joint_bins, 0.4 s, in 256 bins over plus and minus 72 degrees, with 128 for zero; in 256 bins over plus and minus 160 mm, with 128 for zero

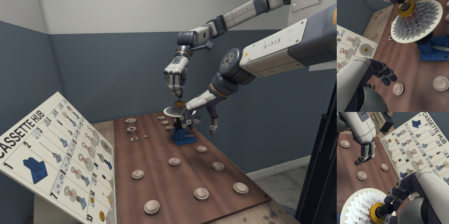R joints 68 28 -91 91 68 -42 3, 539 14 1044, 1 1 -100, 45 90 1, 11, tips 13 32 124, 24 60 126, 6 56 125, -10 40 61, -21 40 55. L joints 44 55 -84 112 22 -45 54, 462 178 963, 0 0 -100, -91 42 0, 61, tips 15 -8 124, 24 -85 125, 6 -85 125, -10 -40 66, -21 -39 60. Torso joints 921. Base. Camera 488 693 1210, 13 -93 -34, -99 -13 -5

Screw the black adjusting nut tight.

111 119 143 140 66 81 217 0 128 128 128 128 128 128 128 128 128 128 129 127 128 128 128 128 128 128 128 128 128 128 164 128 128 128 128 128 128 128 128 128 128 128 128 128 128 128 128 128 128 128
